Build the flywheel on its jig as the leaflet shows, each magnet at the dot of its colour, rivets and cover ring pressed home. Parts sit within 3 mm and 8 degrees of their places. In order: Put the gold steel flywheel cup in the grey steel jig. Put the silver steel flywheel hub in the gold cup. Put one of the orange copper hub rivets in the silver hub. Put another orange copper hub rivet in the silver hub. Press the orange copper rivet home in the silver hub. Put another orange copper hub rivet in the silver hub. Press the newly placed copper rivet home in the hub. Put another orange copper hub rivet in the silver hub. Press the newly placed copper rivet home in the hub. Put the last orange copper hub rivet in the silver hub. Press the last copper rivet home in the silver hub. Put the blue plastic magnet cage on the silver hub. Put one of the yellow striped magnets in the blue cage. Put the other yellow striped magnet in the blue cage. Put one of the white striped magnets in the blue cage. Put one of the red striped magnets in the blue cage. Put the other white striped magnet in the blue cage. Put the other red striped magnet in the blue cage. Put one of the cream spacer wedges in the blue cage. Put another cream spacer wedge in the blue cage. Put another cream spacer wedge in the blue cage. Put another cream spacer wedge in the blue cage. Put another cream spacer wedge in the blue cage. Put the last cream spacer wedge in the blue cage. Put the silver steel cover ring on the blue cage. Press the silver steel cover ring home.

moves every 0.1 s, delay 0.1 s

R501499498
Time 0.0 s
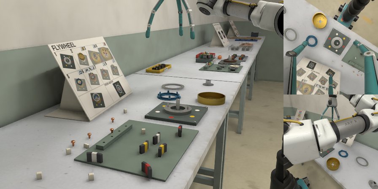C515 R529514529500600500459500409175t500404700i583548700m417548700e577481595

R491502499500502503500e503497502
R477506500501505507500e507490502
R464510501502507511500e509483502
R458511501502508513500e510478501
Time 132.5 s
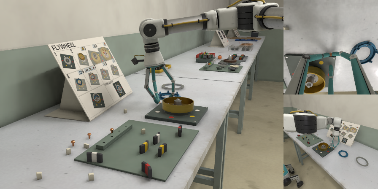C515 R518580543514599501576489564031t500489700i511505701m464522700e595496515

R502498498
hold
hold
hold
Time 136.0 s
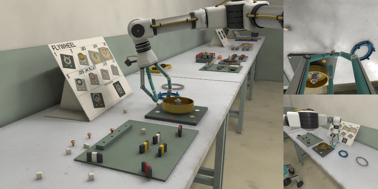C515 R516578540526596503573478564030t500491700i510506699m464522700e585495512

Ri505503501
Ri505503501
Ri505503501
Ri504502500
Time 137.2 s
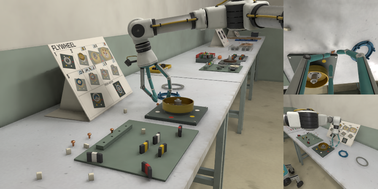C515 R516578540526596503573478564043t500491700i527516700m464522700e585495512

R500506499i505503500
R500506499i504502500
R500506498
R501505498
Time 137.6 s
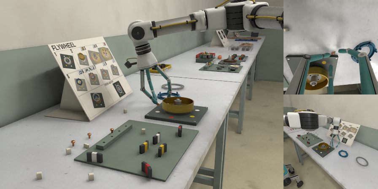C515 R516581540526596503573478564047t500491700i533519700m464522700e585496512

hold
hold
hold
hold
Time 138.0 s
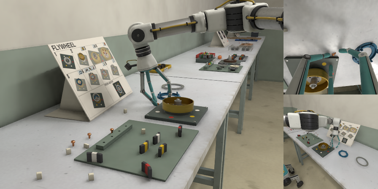C515 R516582540526596503573478564048t500491700i534520700m464522700e585497512

hold
R501498500
R502498501
R503499503
R504499503
R504499503
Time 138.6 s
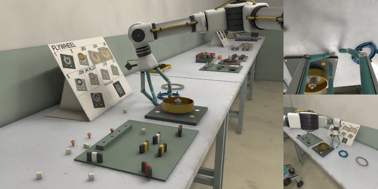C515 R516582541526596503573478564048t500491700i534520700m464522700e585497512

R503498502
R502498502
R502498502
R502498502
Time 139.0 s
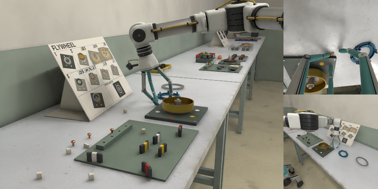C515 R517583542526596503573478564048t500491700i534520700m464522700e585497512

R502498502
R502498502
R502498502
R502498502
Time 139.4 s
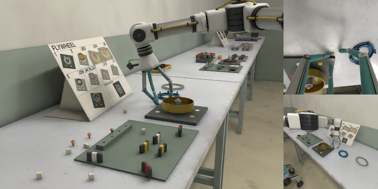C515 R517582543526596503573478564048t500491700i534520700m464522700e585497512

R502498502
hold
hold
hold
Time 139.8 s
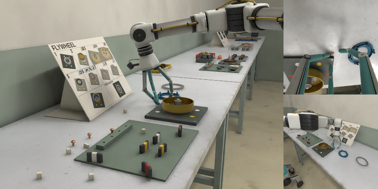C515 R518582545526596503573478564048t500491700i534520700m464522700e586497512

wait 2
R502499499
hold
R502498501
R501498502
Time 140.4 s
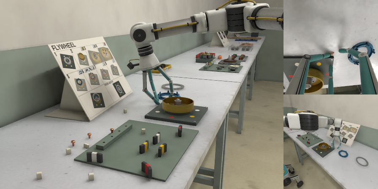C515 R518582545526596503573478564048t500491700i534520700m464522700e586497513

R500498504
R500499504
R500499504
R500498504
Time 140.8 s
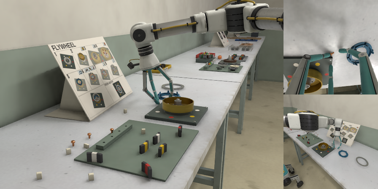C515 R518582546526596503573478564048t500491700i534520700m464522700e585497512

R500498505
R500498505
R500499504
R500498504
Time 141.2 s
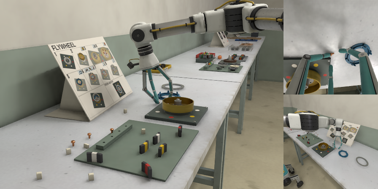C515 R518582548526596503573478564048t500491700i534520700m464522700e584497512

R500498504
R500498504
R500499504
R500499504
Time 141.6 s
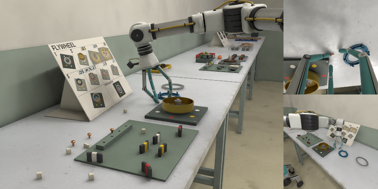C515 R517582550526596503573478564048t500491700i534520700m464522700e583498512

R500498504
R500498504
hold
hold
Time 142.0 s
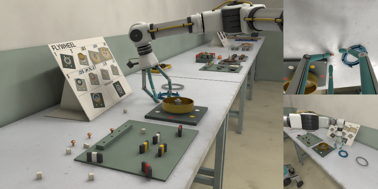C515 R517582552526596503573478564048t500491700i534520700m464522700e582498511

hold
R501498499
hold
hold
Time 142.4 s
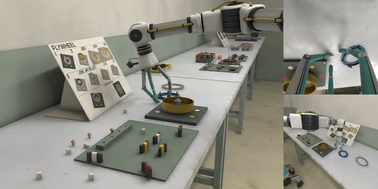C515 R517582552526596503573478564048t500491700i534520700m464522700e582498511

hold
R500496497t500491500i497499500m502498500
R499493497500501501500i492496500m507495500
R500490497498501505500i489494500m510494500
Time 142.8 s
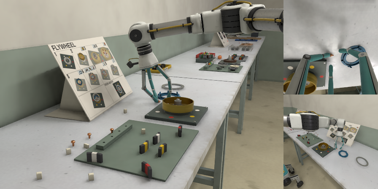C515 R517582552526596503573478564049t500489700i534519700m464521700e582498511

R502488498496501511500i489494500m511494500e521495507
R505488499494500515500i489493500m511494500
R506488500493500517500i495497500m511494500
R505489500492501517500i495497500m505497500
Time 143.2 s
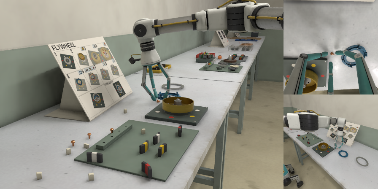C515 R517579552517599500575487564033t500482700i520512700m477514700e588496513

R504491500492498516500i499499500
R503492500494481513500i498499500m502499500
R502495499497461510500
R501497498500446507500e501502501
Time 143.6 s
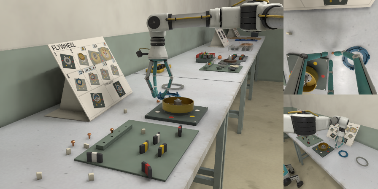C515 R517577552499600491573507568026t500482700i517509700m482510700e600496516

R500498498502441506500
R501499498502440506500
R501498499502440506500
R501498499501439505500e495502499
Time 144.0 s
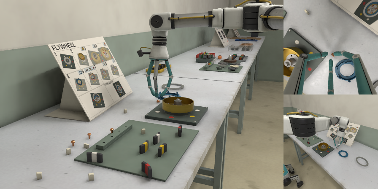C515 R517577552497600491525510596024t500482700i516509700m484509700e602497516

R500499499502439505500
R500498498502439506500
R501498498502439506500
R502498498501439506500e496502499
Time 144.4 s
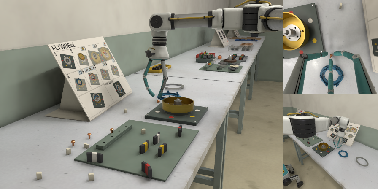C515 R516577552497600490448507585024t500482700i516509700m484509700e601498517

R501499499501439505500
R500499499502439505500
R501499498502439506500
R501499498502439506500e497503500
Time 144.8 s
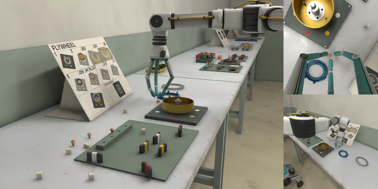C515 R517577552498599490405501530024t500482700i516509700m484509700e601498516

R501500498501439506500
R500499498502439506500
R500499499502439506500
R501499499502439506500e496502499
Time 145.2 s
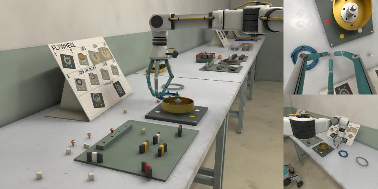C515 R517577552498599490408494460024t500482700i516509700m484509700e602499516

R501500499502440506500
R500500498502440506500
R501500498502439506500
R501499499502439505500e496502500
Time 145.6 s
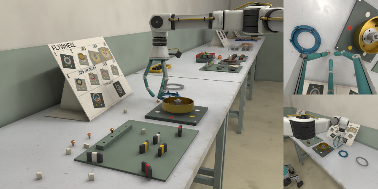C515 R517577552497599490449490415024t500482700i516509700m484509700e602500516

R501500499502442505500
R500501499501459504500
R500503499
R501504498500493501500
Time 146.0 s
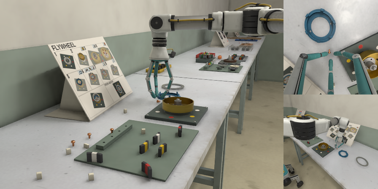C515 R517578552498600491521491403024t500482700i516509700m484509700e601501517

R500505498
hold
hold
hold
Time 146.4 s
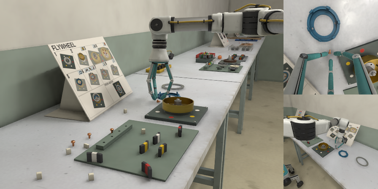C515 R517580552498599490527491404024t500482700i516509700m484509700e601501517

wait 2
R500500499500503500500
R499501499500506500500
R498502500500509500500
R498502499501510500500
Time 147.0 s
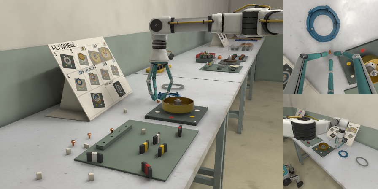C515 R516580552498599490525491404024t500482700i516509700m484509700e601502516

R499503499
R500504499
R501503499500501500500
hold
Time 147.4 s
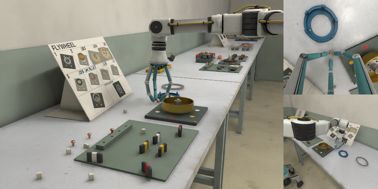C515 R516582552497600491516492402024t500482700i516509700m484509700e601502516

hold
hold
R500500498
R500501498
hold
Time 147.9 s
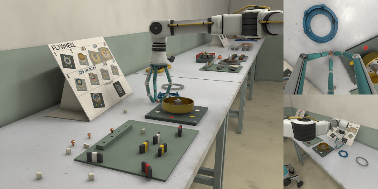C515 R516583552497600491516492402024t500482700i516509700m484509700e601502516

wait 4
R501499499
R501500498
Rt500499500
hold
hold
Rt500501500i497498501
Rt500502501
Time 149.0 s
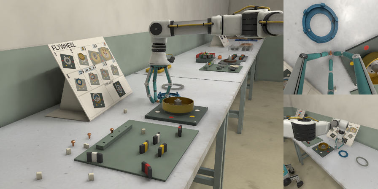C515 R516583552497600491516492402024t500482699i516509700m484509700e601503516

Ri496498500
Rt500502501i495497499
Ri495497499
Ri496497499
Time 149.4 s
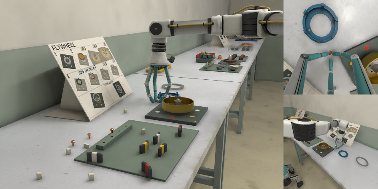C515 R516583552497600491516492402020t500484700i512507700m484509700e601503516

hold
Ri498499500
Ri497498500
hold
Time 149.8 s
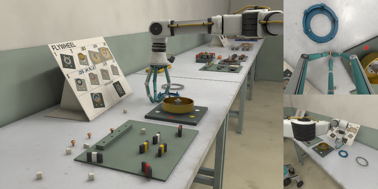C515 R516583552497600491516492402017t500484700i508505700m484509700e601503516

Ri497497499
Ri498497498
Ri499497498
Ri501498499
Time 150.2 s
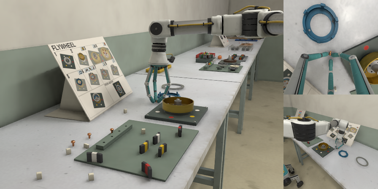C515 R516583552497600491516492402016t500484700i507504700m484509700e601503516

Ri502498500
Ri502498500
hold
Ri499499500
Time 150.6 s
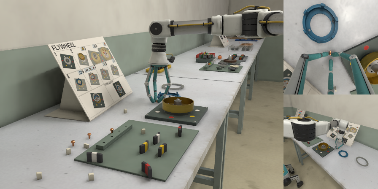C515 R516583552497600491516492402017t500484700i509504699m484509700e601503516

Ri497500500
Ri496500500
R500499499i495500500
R500498499
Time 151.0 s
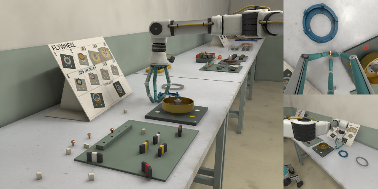C515 R516583552497600491516492402016t500484700i508505700m484509700e601503516

R500497499i498499499
R500496499i501497499
R500495499t500501500i504497499
R499495499i506497499
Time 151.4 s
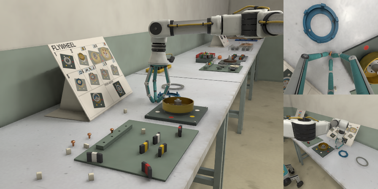C515 R515583552497600491516492402015t500484701i505505700m484509700e601503516

hold
R500497498t500502501
Ri497500501
Ri495502501
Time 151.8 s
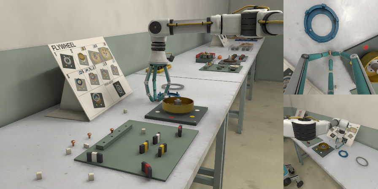C515 R515582552497600491516492402018t500485701i512503699m484509700e600502516

Ri494503501
Rt500502500i493502500
Ri495500499
Ri499497499
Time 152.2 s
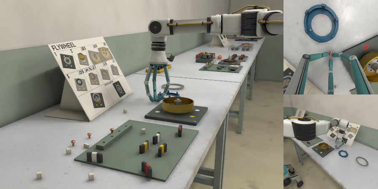C515 R515582552497600491516492402015t500486702i506507700m484509700e600502516

Ri505496499
hold
R498498495500504500500t500502500i506497499
R494497490500509500500t500502501i503497499e496497499
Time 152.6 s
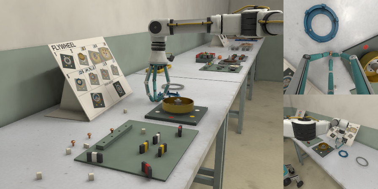C515 R515582552497600491516492402016t500486702i509505700m484509700e600502516

R490497484500513500500i500497499
R488496482500515500500t500502500i495498499
R487497477500516500500
R486498472500517500500
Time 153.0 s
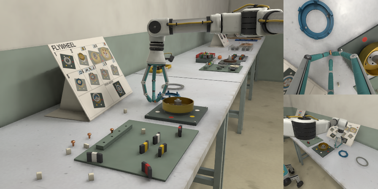C515 R512582548496600491504492400016t500487703i511503699m484509700e600501516

R486498466500517501500i499502501
R486498463500517500500i500502501
R486498463500516500500
R485499463500516500500
